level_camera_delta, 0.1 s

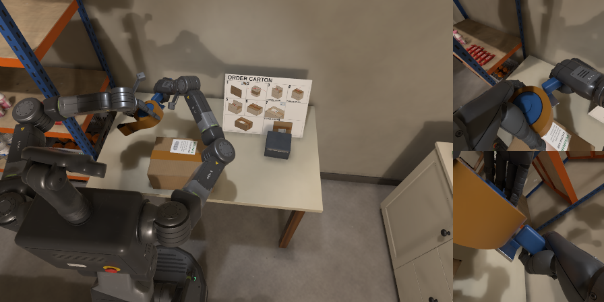R -281 952 947, -19 94 28, -89 -29 36, 0, tips 36 61 104, 20 35 72, 6 33 72, -9 29 69, -22 29 69. L -312 898 814, 49 85 17, 71 -28 -65, 96, tips 15 16 121, 21 -116 118, 4 -109 125, -12 -107 121, -28 -105 102. Base. Camera 2047, 0 82 57, 100 0 0

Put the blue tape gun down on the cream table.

R500498499498500501500t498504498i501510482m499512486r498510476l500511475 L500500500500500500491t501456503i499524507m500514501r500500500l500500500 B500500500
